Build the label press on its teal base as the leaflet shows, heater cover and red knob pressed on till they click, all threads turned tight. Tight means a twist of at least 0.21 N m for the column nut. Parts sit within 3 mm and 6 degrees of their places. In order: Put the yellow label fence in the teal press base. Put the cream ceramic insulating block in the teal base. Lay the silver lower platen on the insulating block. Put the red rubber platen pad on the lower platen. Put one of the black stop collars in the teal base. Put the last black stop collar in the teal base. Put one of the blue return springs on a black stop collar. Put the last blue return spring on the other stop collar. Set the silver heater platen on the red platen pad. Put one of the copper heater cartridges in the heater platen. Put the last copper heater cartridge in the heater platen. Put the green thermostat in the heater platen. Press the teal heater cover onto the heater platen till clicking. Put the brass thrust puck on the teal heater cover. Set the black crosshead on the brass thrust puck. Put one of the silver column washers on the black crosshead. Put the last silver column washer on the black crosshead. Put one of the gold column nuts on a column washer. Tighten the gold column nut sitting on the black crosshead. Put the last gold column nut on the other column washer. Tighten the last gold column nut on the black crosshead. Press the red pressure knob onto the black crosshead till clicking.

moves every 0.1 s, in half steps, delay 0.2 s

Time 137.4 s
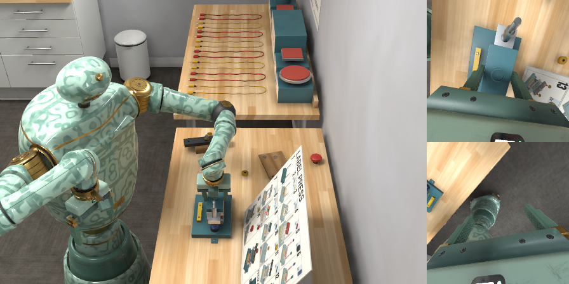C537 R411752488499600500445500416110e350721458 L491814576502596526600499496072e499761634

L499496501
L499482501
L499464501
L500444506499490501500
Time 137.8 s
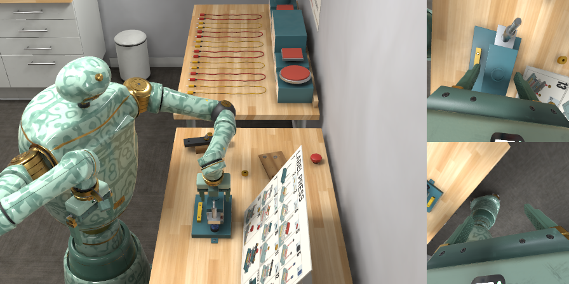C537 R411752488499600500445500416110e350721458 L491813576502596526600499496074e499761634

L502432518497476500466
L508428551494458500500
L510434584492444500500
L510452606493438499500e479466626
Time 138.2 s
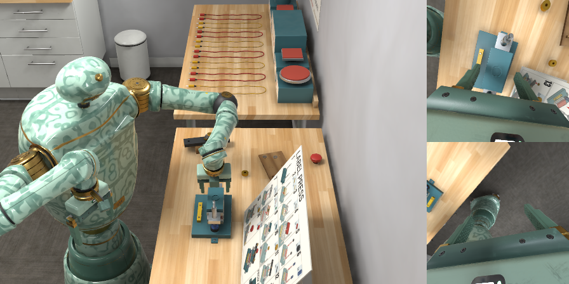C537 R411752487499600500445500416110e350721458 L491802578500597525600499505062e501751636

L508470617493436499500e461482637
L504488622494434497500
L500498623494434497500
L495506622494436497500
